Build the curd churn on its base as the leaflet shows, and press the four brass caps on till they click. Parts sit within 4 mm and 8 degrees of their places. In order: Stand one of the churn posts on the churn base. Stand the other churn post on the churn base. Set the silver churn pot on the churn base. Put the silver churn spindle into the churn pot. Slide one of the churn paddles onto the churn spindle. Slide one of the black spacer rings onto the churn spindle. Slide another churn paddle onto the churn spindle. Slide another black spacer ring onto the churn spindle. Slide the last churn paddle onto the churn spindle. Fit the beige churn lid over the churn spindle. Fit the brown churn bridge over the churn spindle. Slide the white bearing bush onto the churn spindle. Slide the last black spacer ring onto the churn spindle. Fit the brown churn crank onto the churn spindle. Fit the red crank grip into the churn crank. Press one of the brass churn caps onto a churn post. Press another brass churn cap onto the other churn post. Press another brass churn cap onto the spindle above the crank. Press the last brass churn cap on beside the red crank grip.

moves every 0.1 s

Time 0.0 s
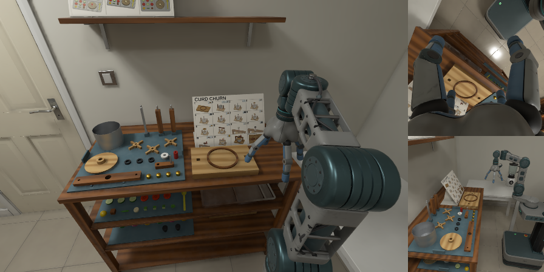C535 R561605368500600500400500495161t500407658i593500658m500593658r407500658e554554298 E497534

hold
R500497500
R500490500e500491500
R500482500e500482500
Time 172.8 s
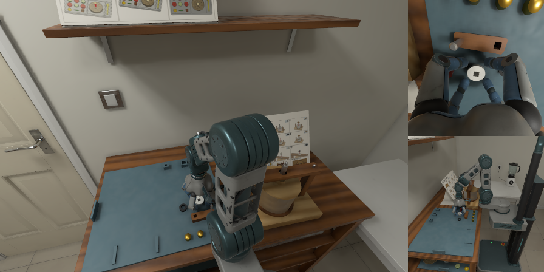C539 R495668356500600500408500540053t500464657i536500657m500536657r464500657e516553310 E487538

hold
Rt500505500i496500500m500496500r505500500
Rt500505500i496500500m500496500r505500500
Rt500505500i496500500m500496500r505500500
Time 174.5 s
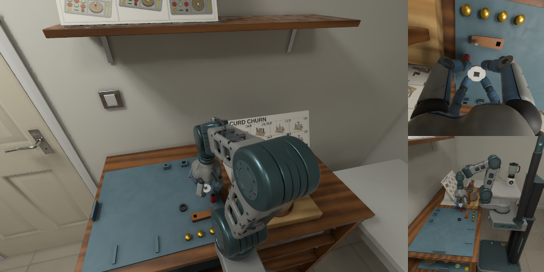C539 R503646356499600501408499540035t500474657i528500657m500529657r474500657e526554293 E487538

R529454499
R530455500499501499500
R533457500500501499500
R537460500
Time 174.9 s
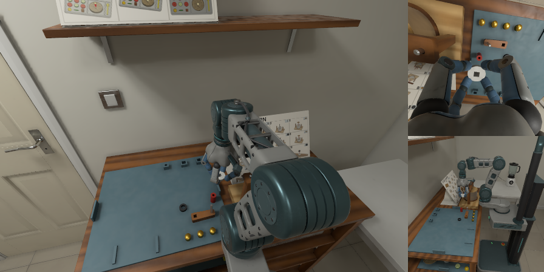C539 R516627356500600501409499541035t500474657i528500657m500529657r474500657e532556285 E487538

R541464501499501500500
R544468502499502500500
R547472503499502499500
R549475503
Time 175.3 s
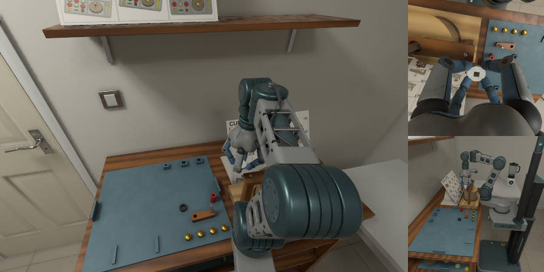C539 R534613357500600500410500543035t500474657i528500657m500529657r474500657e534556285 E487538

R550477504
R551478503500501500500
R549480503
R545482503
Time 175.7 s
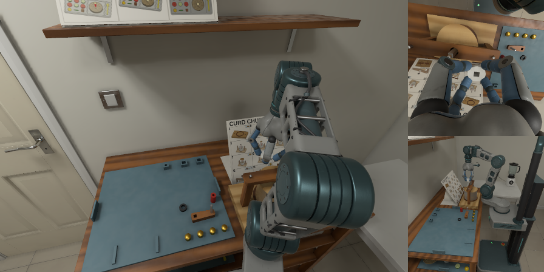C539 R555604358500600500410499544035t500474657i528500657m500529657r474500657e540554289 E487538

R538486503
R531491503
R522498504
R512506506
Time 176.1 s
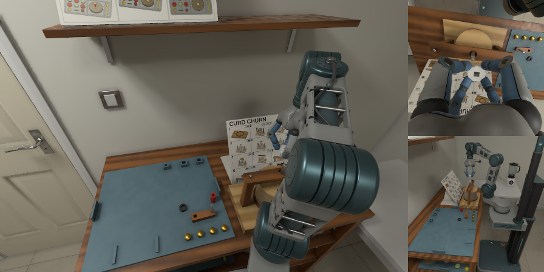C539 R568600359500600500410500544035t500474657i528500657m500529657r474500657e545553294 E487538

R505511507
R501510505
R500506503
R499504501
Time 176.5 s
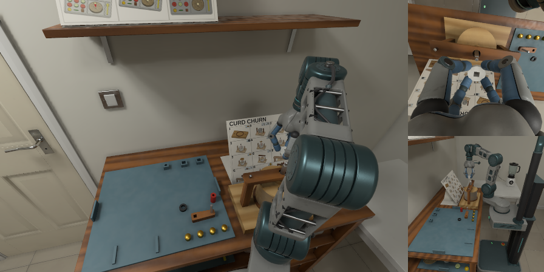C539 R569603361500600500410500544035t500474657i528500657m500529657r474500657e545553295 E487538

R499503501
R499503501
hold
hold
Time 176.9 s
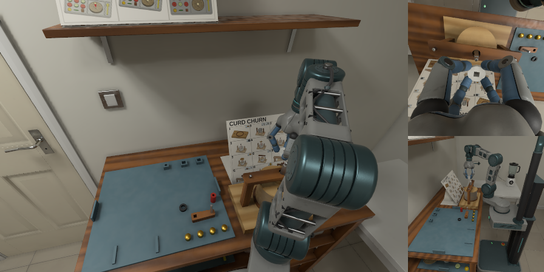C539 R569605362500600500410500544035t500474657i528500657m500529657r474500657e545553295 E487538

hold
R501500498
R502501495500501500500
R503502492
R503502491
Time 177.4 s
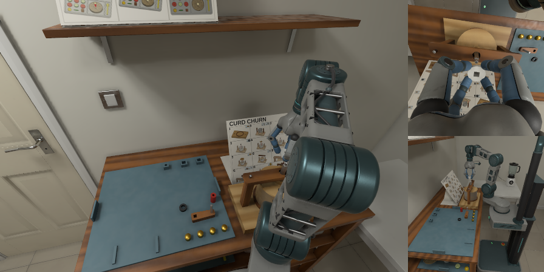C539 R570605360500600500411500545035t500474657i528500657m500529657r474500657e545553293 E487538

R503502492500501500500
R502503493
R501504496
R501505499
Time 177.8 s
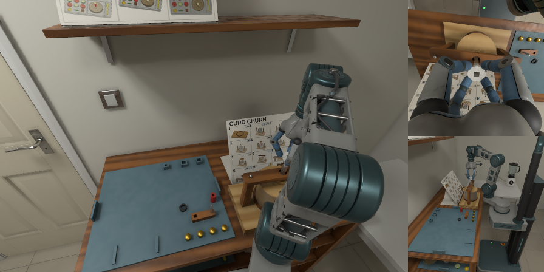C539 R571606357500600500411500546035t500474657i528500657m500529657r474500657e544554291 E487538

R500505500
R500506500
R500507500
R500508500
